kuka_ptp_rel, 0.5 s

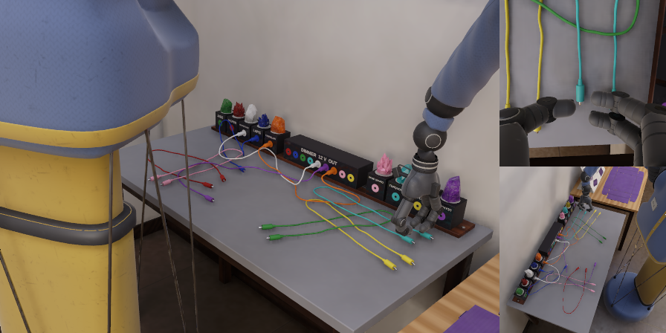R joints 71 87 -119 106 -43 -13 140, 398 -677 36, 0 0 -100, 81 -58 0, 18, tips 0 -21 158, 15 19 160, -15 19 160. Torso joints 919. Base. Camera -837 -649 723, 86 30 -41, 34 -94 2

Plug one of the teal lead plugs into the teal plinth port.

PTP_REL {A1 1.10, A2 -3.12, A3 -3.94, A4 -0.62, A5 2.85, A6 -1.36, A7 -0.49}
